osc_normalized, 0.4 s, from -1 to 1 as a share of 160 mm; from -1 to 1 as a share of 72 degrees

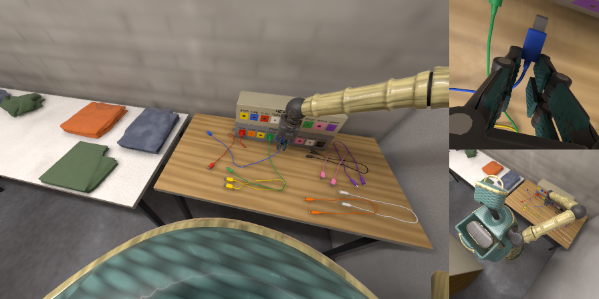R 744 -90 94, 9 1 -100, 8 -100 -1, 17. Base. Camera 124 21 701, 63 19 -76, 30 -96 0

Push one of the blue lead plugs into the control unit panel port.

[0.097, -0.021, -0.164, -0.002, 0.000, 0.002, 1.00, 0.000, 0.000, 0.000]
